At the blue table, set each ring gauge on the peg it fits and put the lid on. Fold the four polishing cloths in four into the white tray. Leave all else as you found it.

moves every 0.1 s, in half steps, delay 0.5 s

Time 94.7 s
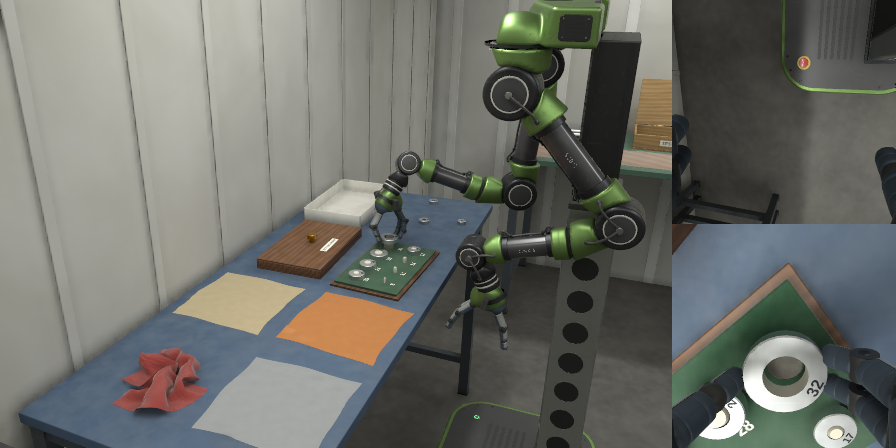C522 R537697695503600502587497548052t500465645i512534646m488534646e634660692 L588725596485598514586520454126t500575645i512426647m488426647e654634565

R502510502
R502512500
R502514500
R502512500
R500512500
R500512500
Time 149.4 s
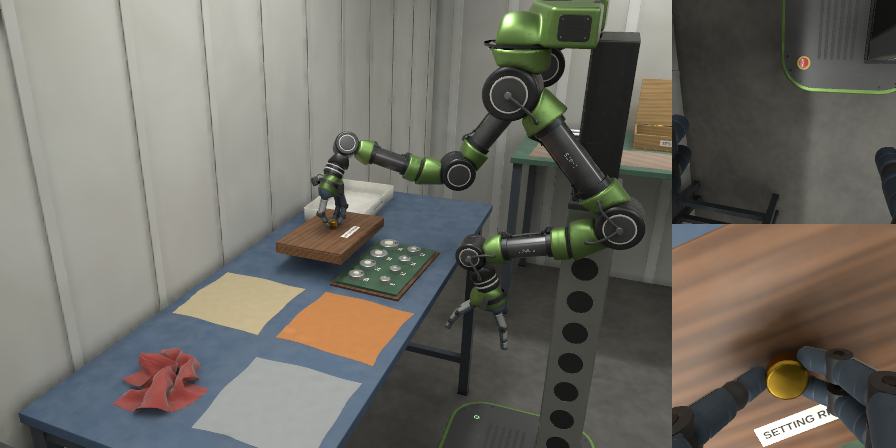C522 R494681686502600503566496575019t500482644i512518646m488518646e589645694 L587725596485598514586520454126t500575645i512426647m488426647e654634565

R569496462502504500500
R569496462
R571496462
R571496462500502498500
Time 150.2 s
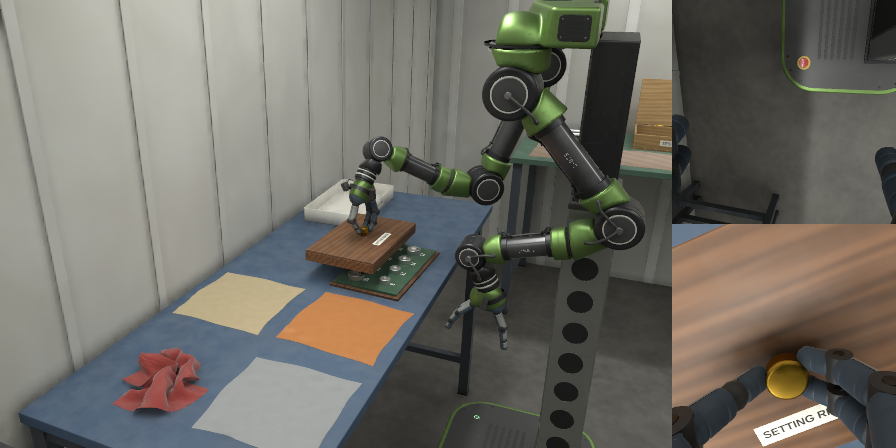C522 R517681672503600505568494573019t500482644i512518646m488518646e608654689 L587725596485598514586520454126t500575645i512426647m488426647e654634565

R524520487
R512524494500502500500
R506528498
R502528500
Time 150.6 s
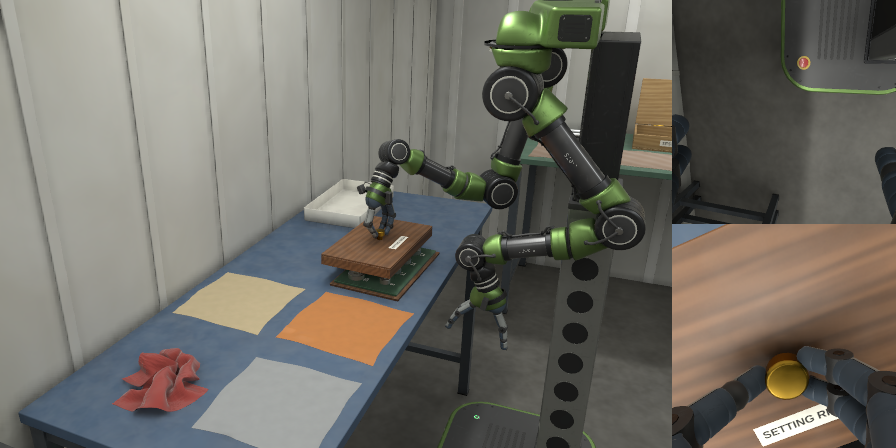C522 R529681666504600505569494572019t500482644i512518646m488518646e618657688 L587725596485598514586520454126t500575645i512426647m488426647e654634565

R500526500
R502518500
hold
hold
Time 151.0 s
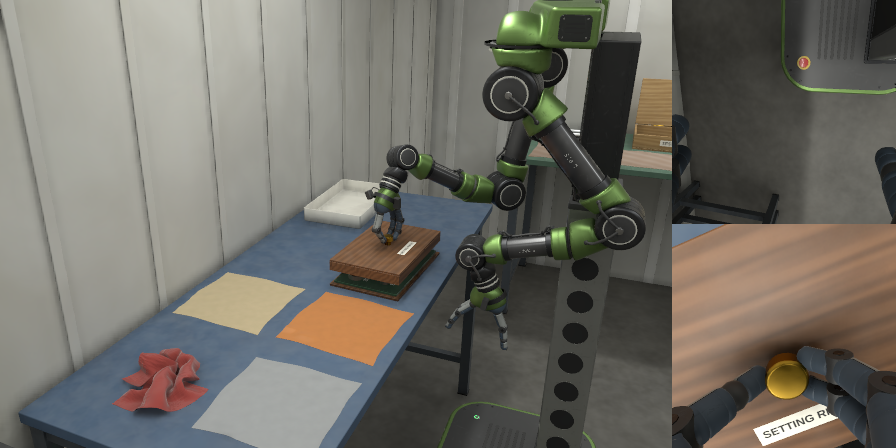C522 R533685663504600505569494572019t500482644i512518646m488518646e623658688 L587725596485598514586520454126t500575645i512426647m488426647e654634565

hold
R500496502
R500498502502498500500
R498500502
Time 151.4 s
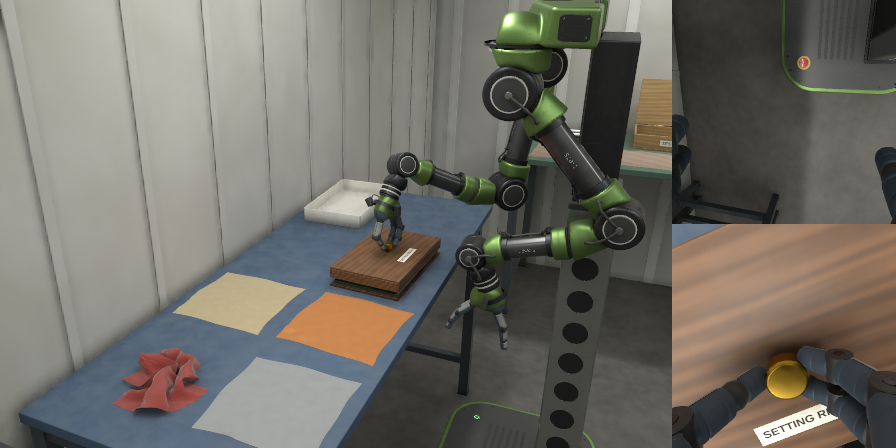C522 R533690663504600505570493571019t500482644i512518646m488518646e624658689 L587725596485598514586520454126t500575645i512426647m488426647e654634565

R500502500
R500502500i500480491m500481492
R502502500
R502502500
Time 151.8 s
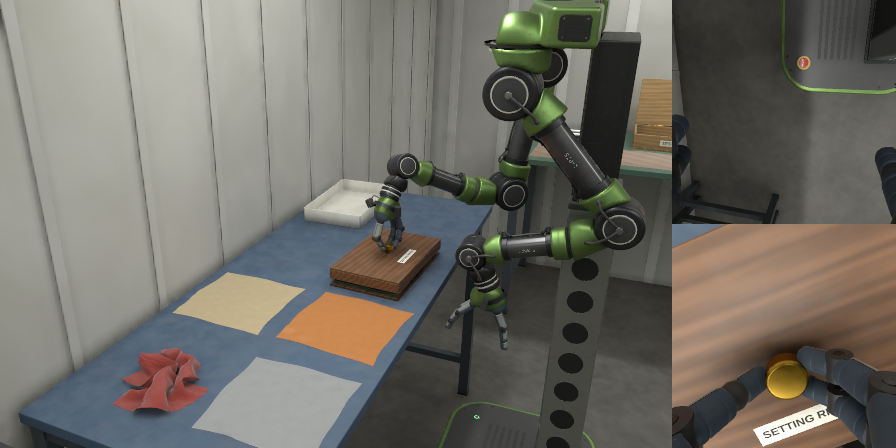C522 R534691663504600505570493571019t500482644i512518646m488518646e625658689 L587725596485598514586520454126t500575645i512426647m488426647e654634565

R502504500
R502504500
R502504500
R502502500
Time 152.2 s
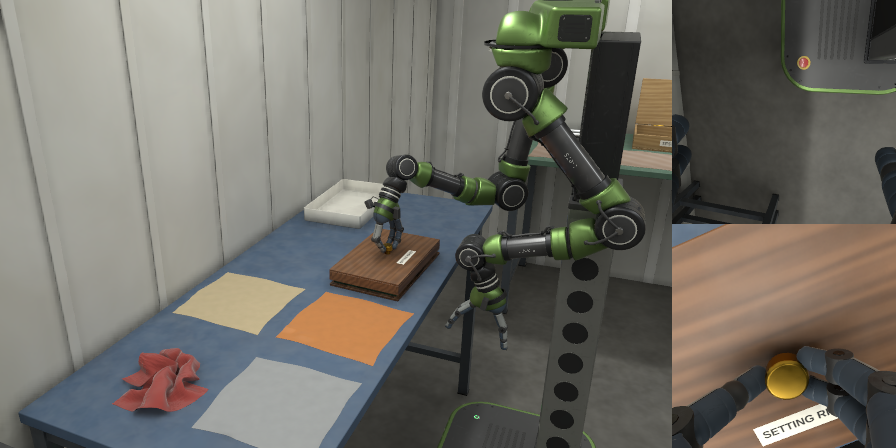C522 R533692663504600506569493572019t500481644i512517646m488518646e624658689 L587725596485598514586520454126t500575645i512426647m488426647e654634565

R502502500
R502502500
R502504500
hold
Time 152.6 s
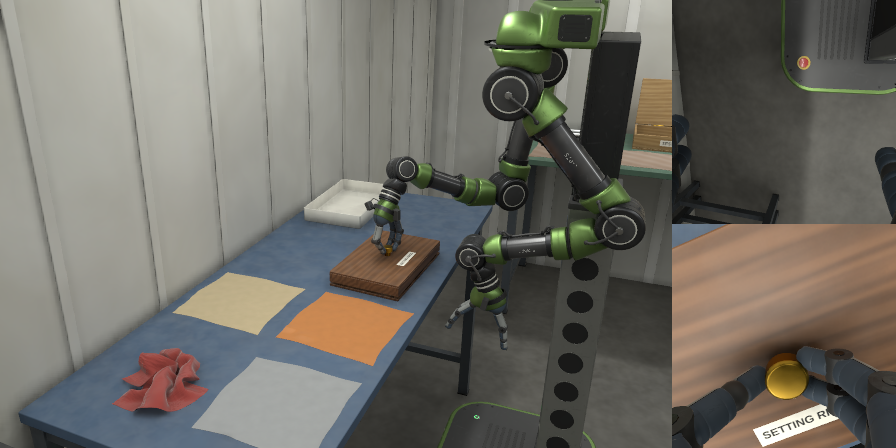C522 R533693663504600506569493572019t500481644i512517646m488518646e625658689 L587725596485598514586520454126t500575645i512426647m488426647e654634565

hold
hold
Rt500518493i500482492m500484493
Rt500516494i500484493m500485494
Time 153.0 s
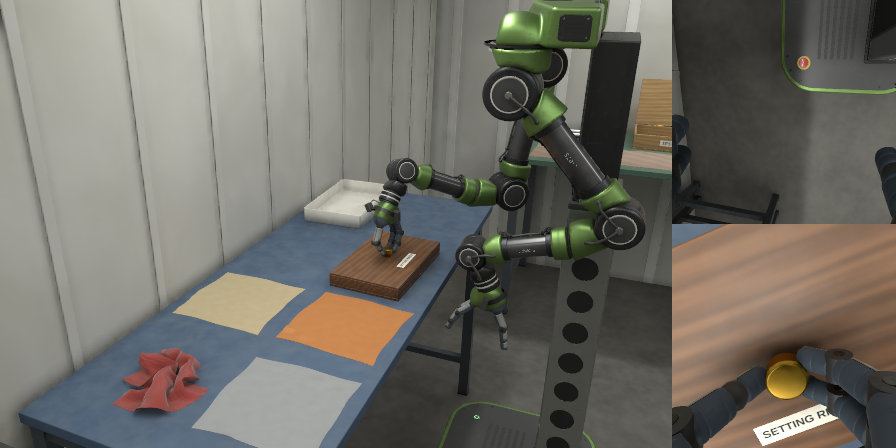C522 R533694663504600506569493572019t500481644i512517646m488518646e625659689 L587725596485598514586520454126t500575645i512426647m488426647e654634565

R500502502t500508497i500492497m500492497
R500500500t500501500i500499500m500499500
Rt500499500i500501500m500501500
Rt500498500i500502500m500503500
Rt500498500i500502500
hold
R502500502
Rt500501500
Rt500493500i500508500m500507500
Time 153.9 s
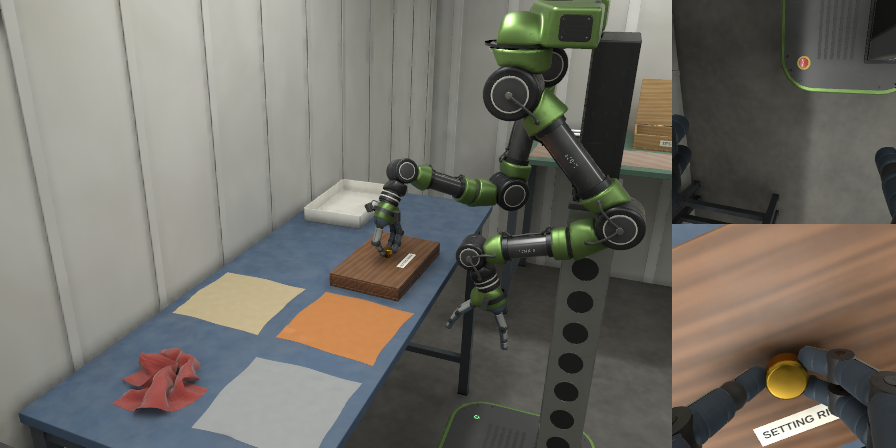C522 R533694663504600506569493572023t500480644i512519646m488520646e625658689 L588725596485598514586520454126t500575645i512426647m488426647e654634565

R502498500t500492501i500509500m500508501
Rt500492501
Rt500495501m500504500
Ri500502500m500502500
hold
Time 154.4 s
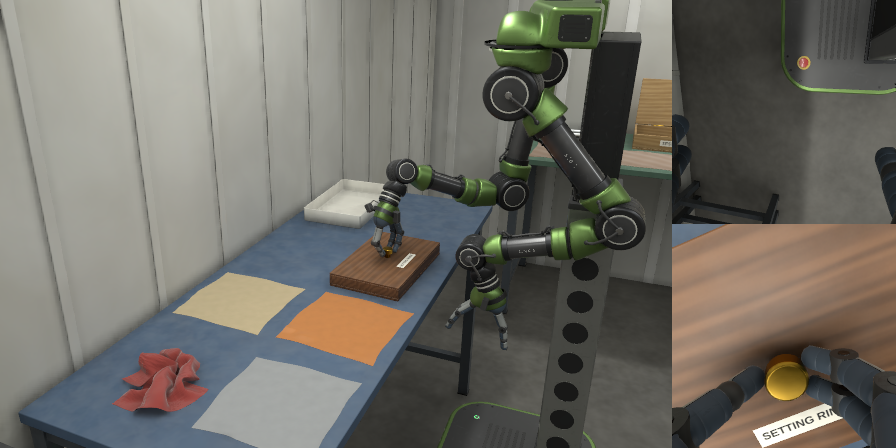C522 R533694663504600506569493572026t500478644i512521646m488522646e625659689 L588725596485598514586520454126t500575645i512426647m488426647e654634565

R500490500t500499500i500501500m500502500
R500474500
R502458502m500501500
R504448506
R509448516500504498500
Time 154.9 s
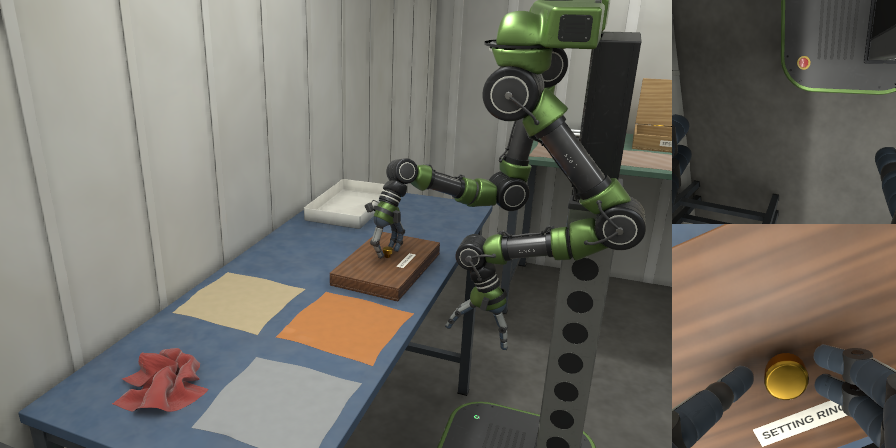C522 R533694663504600506569493572043t500469645i512530646m488529646e625659689 L588725596485598514586520454126t500575645i512426647m488426647e654634565

R513450530500506500500
R522458547500514500500
R530464567498520500500
R539470583498526500500t500502500i500499500m500499500
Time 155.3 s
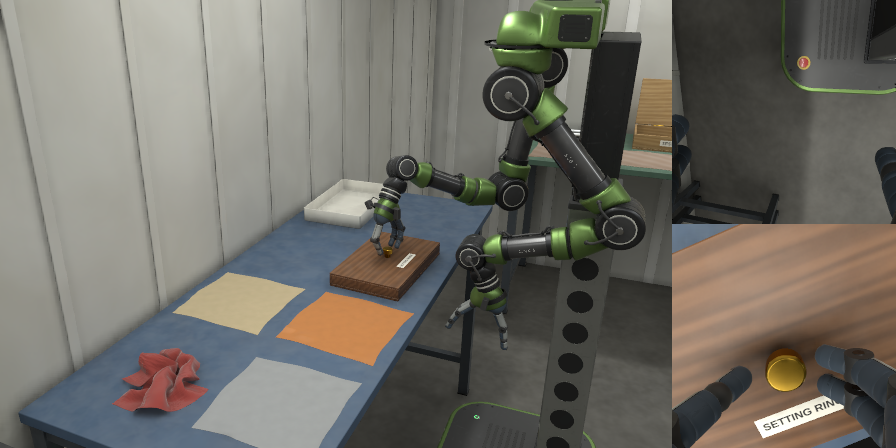C522 R533691663504600506569493572045t500468645i512530646m488531646e624658689 L588725596485598514586520454126t500575645i512426647m488426647e654634565

R543472593498528502500t500505499i500496499m500496499
R545474596498528502500t500502500i500499500m500499500
R545474598500528502500t500499500
R546474600500528500500t500498501m500500501
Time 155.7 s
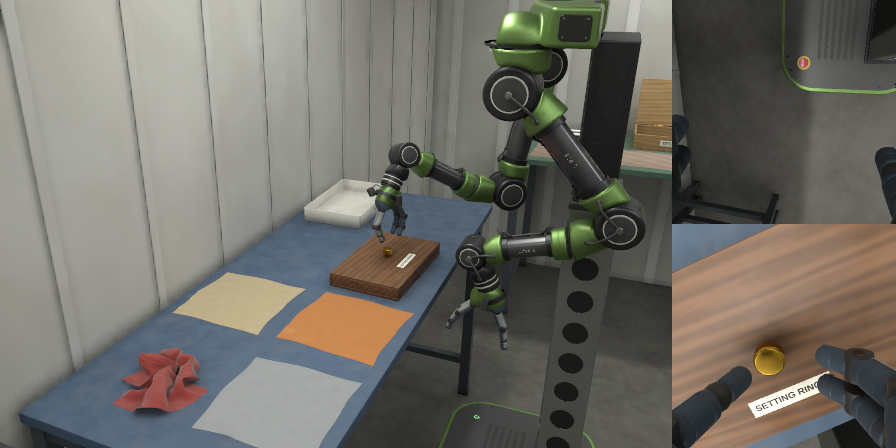C522 R535682667504600506572493569045t500468645i512530646m488531646e624658689 L587725596485598514586520454126t500575645i512426647m488426647e654634565

R546474600500528500500
R537478583500522500500
R524488549500514500500
hold
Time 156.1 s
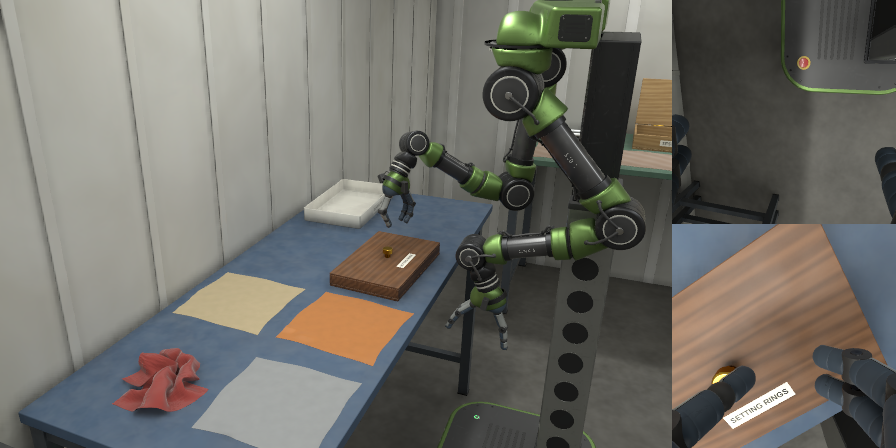C522 R542677682504600503582495557040t500471645i512528646m488529646e631659692 L588725596485598514586520454126t500575645i512426647m488426647e654634565

hold
hold
hold
hold
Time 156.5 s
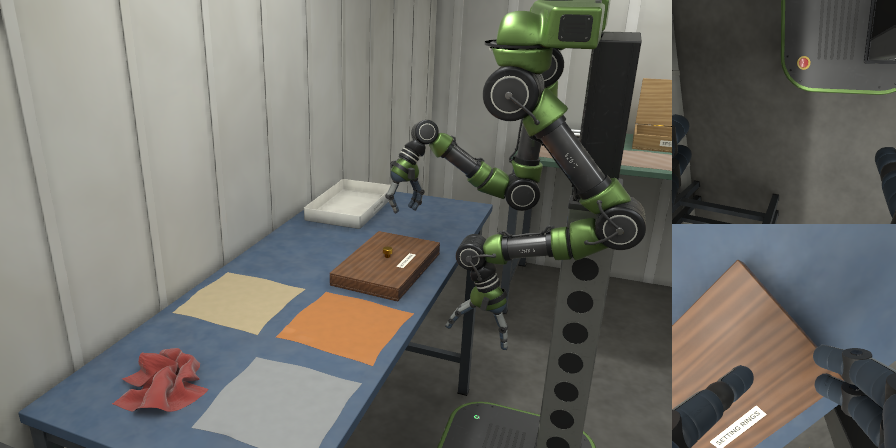C522 R550673699503600501590496543043t500469646i512529646m488529647e637660692 L588725596485598514586520454126t500575645i512426647m488426647e654634565

hold
R498500502
hold
hold
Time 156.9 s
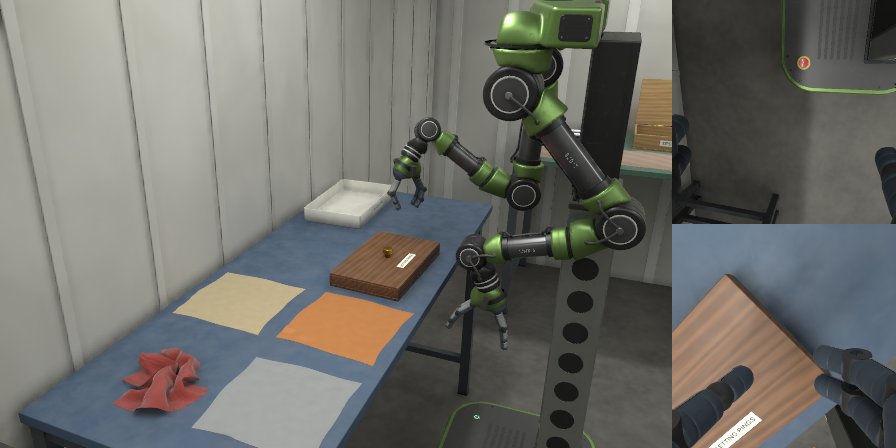C522 R551672701504600501591496541043t500469646i512529646m488529647e638660692 L588725596485598514586520454126t500575645i512426647m488426647e654634565

hold
hold
B500502500
B499508500
B497518500
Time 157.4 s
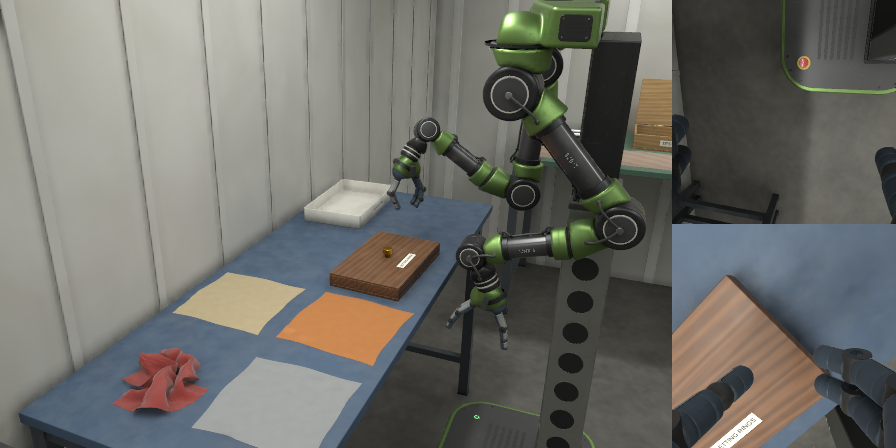C522 R551673702504600502591496541043t500469646i512529646m488529647e637660692 L588725596485598514586520454126t500575645i512426647m488426647e654634565

B495528500
B494537499
B493545499
B492552499
B491558500
